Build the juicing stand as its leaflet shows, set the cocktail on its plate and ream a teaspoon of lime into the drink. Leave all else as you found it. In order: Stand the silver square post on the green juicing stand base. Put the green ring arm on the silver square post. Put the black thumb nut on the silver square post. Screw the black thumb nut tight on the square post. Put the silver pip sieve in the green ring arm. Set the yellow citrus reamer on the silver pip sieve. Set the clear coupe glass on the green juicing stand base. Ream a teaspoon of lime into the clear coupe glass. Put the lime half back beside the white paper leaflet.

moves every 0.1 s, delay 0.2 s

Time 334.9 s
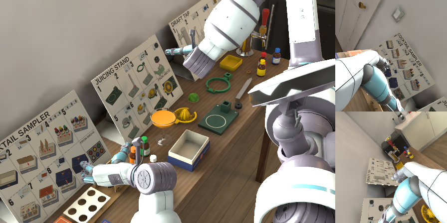C539 R518715609439537570579526555119t521486652i530630654m506630655e603615583 L456731481479535591590469532119t521513652i530370654m506370654e504787363

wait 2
L500501500
R500501500e496498502 Le504498498
Re494496503
Re492495503 Le508495495
Re492495503 Le509495495
Re491494504 L500501500e510494494
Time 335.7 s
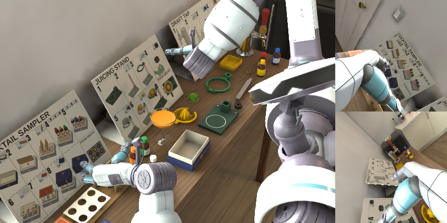C539 R518715609439537570579527555119t521486652i530630654m506630655e602614584 L456731481479535591590469532119t521513652i530370654m506370654e505786362

Re489494505 Le511492493
R499501500e488493505 L500501500e513491493
Re487493505 L500502500e514490492
Re487492505 Le515489492
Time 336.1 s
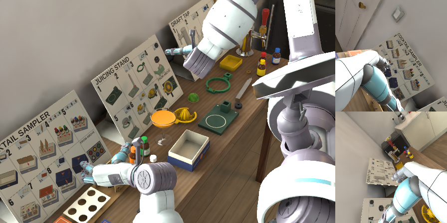C539 R518715609439537570579526555119t521486652i530630654m506630655e598612585 L456731481479535591590469532119t521513652i530370654m506370654e509784360

R500501500e486492505 Le516487491
Re486492505 Le517486491
Re486492505 Le517485491
Re486492505 Le517485492
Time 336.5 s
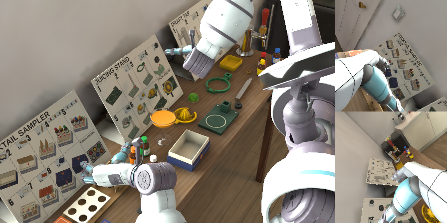C539 R518716609439537571579526555119t521486652i530630654m506630655e593608587 L456731481479535591590469532119t521513652i530370654m506370654e515779356

Re487493504 Le517484492
Re487493503 Le516483492
Re488493502 Le516483493
R499500500e490494502 Le515484494
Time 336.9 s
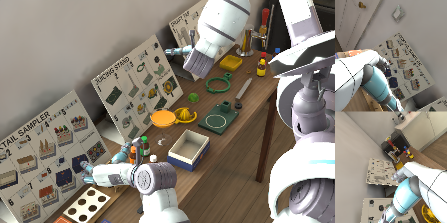C539 R518716609439536571580527555119t521486652i530630654m506630655e585604589 L456731481479535591590469532119t521513652i530370654m506370654e524770352

Re491495501 Le513484494
Re493495500 Le512485495
R500499500e495495499 L500499500e511486496
Re496496499 Le510487497
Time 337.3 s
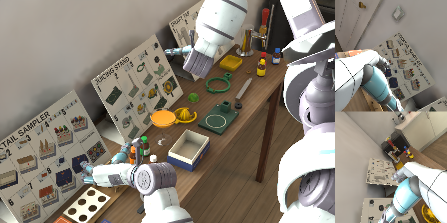C539 R518716609439537571580526554119t521486652i530630654m506630655e582602590 L456731481479535591590469532119t521513652i530370654m506370654e528765350

Re497497499 Le508489497
R500500500e498497499 L500500500e506491498
R500499499 Le505493498
L500498500
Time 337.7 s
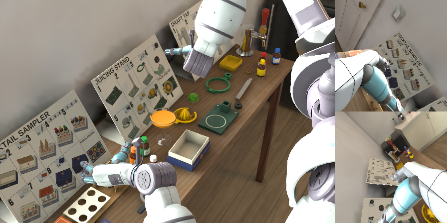C539 R518716609439536571580527554119t521486652i530630654m506630655e580601589 L456731481479535591590469532119t521513652i530370654m506370654e533760348

R500498500
hold
hold
hold
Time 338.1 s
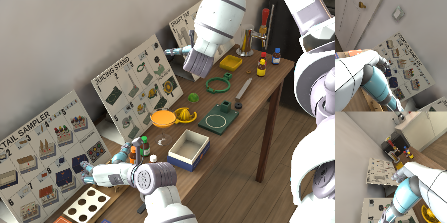C539 R518716609440537571580526554119t521486652i530630654m506630655e579600589 L456731481480535591590469532119t521513652i530370654m506370654e534758348

hold
hold
B497497499
B491493498
B484487497
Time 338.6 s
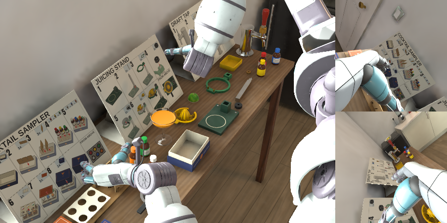C539 R518715609439537570580526554119t521486652i530630654m506630655e579600589 L456731481479535591590469532119t521513652i530370654m506370654e534758348

B478482496
B472477495
B467474494
B463470493
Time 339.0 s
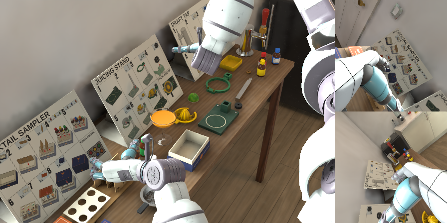C539 R528715614440537571580526554119t521486652i530630654m506630655e587600592 L464731486481535592590469531119t521513652i530370654m506370654e540758352

B459467493
B456465492
B454464492
B454463491
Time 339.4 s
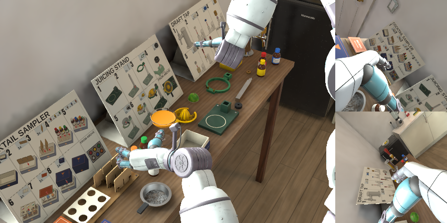C539 R550715624442537572581526552119t521486652i530630654m506630655e608600601 L484731498482535592590469529119t521513652i530370654m506370654e556758361

B454462492
B454463492
B456465492
B459467492
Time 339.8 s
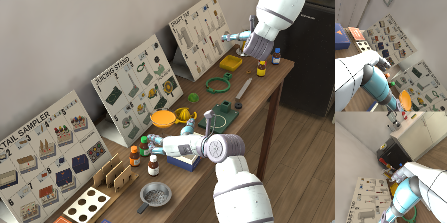C539 R581715638443537574582527550119t521486652i530630654m506630655e641600614 L511731513485535592591469527119t521513652i530370654m506370654e582758376

B463470493
B467473494
B472478495
B478482496
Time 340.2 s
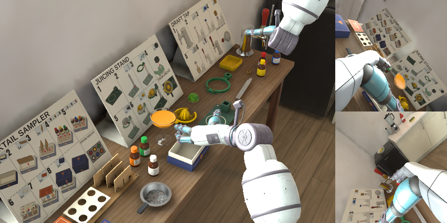C539 R605715647445537575583527548119t521486652i530630654m506630655e663600622 L532730524486535593592470525119t521513652i530370654m506370654e599758386

B484487497
B491492498
hold
hold
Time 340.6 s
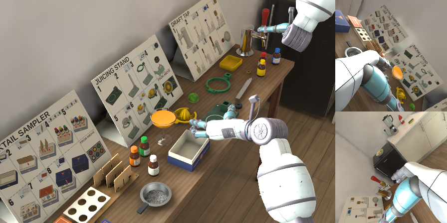C539 R615715651446537575584527547119t521486652i530630654m506630655e673600626 L541730529487535593592470524119t521513652i530370654m506370654e606758389

hold
hold
hold
hold
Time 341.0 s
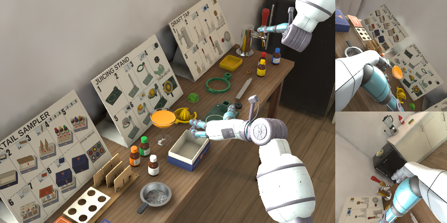C539 R614715651446537576584526547119t521486652i530630654m506630655e673600626 L540731529488535593592469524119t521513652i530370654m506370654e607758390

hold
hold
hold
hold
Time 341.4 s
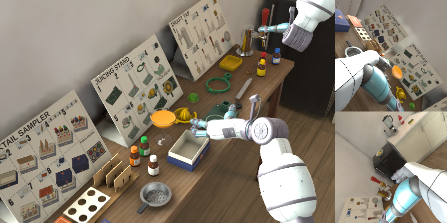C539 R615715651446537576584527547119t521486652i530630654m506630655e674600626 L541731529487535593592469524119t521513652i530370654m506370654e607758390

hold
hold
Ri501500500m501500500
Ri503500500m502500500
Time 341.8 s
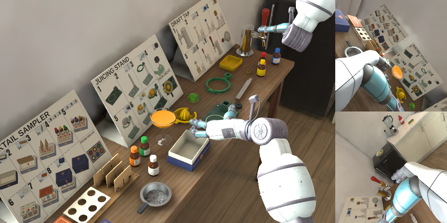C539 R614715651446537576584527547119t521486652i530630654m506630655e674600626 L541731529488535593592469524119t521513652i530370654m506370654e607758390

Rm503500500
Ri503501500
hold
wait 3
R500501500
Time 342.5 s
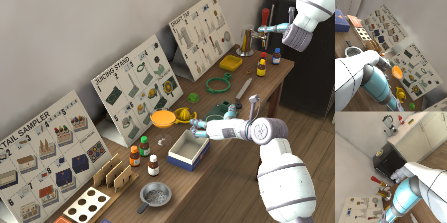C539 R614715651446537576584527547119t521486652i534630654m509630655e674600626 L541731529488535593592469524119t521513652i530370654m506370654e607758390

R501502500499501500500
R503504499497501500500
R505507499495502500500e505498501
R507510498493503500500e506500502
R508512496491504500500e507500502
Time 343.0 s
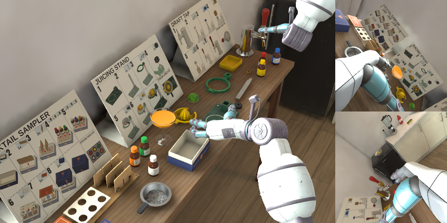C539 R615717651447539575585528545119t521486652i534630654m509630655e674600626 L541731529488535593592469524119t521513652i530370654m506370654e607758390

R509515495489504500500e512501505
R509517493487505501500e513501505 L500500500
R510520490484506501500e515502506
R510520487482507502500e518501506
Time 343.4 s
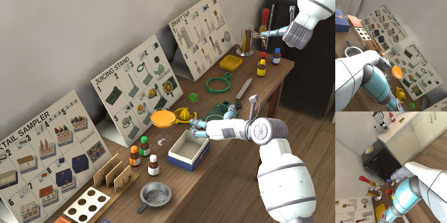C539 R619724648452550572587535534119t521486652i534630654m509630655e679601628 L541731529488535593592469524119t521513652i530370654m506370654e607758390

R510520483481507503500e519501506
R509522479479507504500e519503506
R505521475478508505500e521504508
R502520471476508507500e523505508
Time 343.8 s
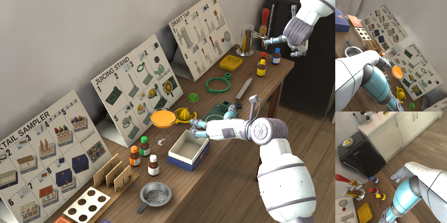C539 R623732642456564563588544517119t521486652i534630654m509630655e684601630 L541731529488535593592469524119t521513652i530370654m506370654e607758390

R497517467475509509500e525506509
R493513463474510511500e526507509
R488509460472510512500e527510510
R481503459472511515500e529511510
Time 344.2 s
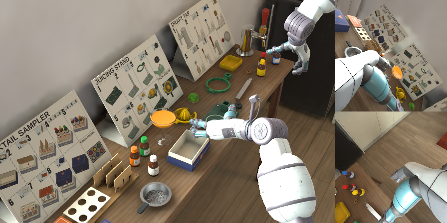C539 R623741626454578542581556484119t521486652i534630654m509630655e694604634 L541731529488535593592469524119t521513652i530370654m506370654e607758390

R475496460472512517500e531513511
R470490462472513519500e530516511
R464481466473514521500e531517511
R460474472474515522500e531520512
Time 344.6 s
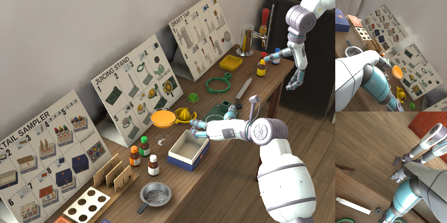C539 R614741610444579523564560452119t521486652i534630654m509630655e702606636 L541731529488535593592469524119t521513652i530370654m506370654e607758390

R457467479474517524500e532523512
R456460488475519525500e533526512
R457456499477521524500e531528512
R459453509478523524500e531529512
